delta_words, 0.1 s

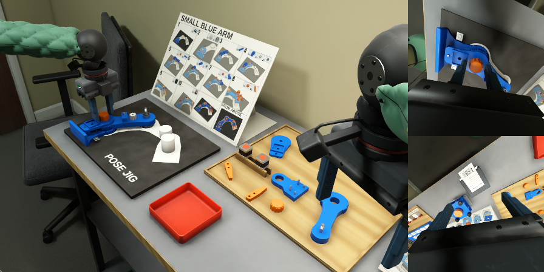R 195 364 326, 0 100 0, -42 0 91, 110. L -296 593 949, 0 100 0, 69 0 73, 41. Base. Camera 663, 0 58 81, 100 -1 0

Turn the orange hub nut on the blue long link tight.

R right 0 L down 1 ccw 27 B500500500
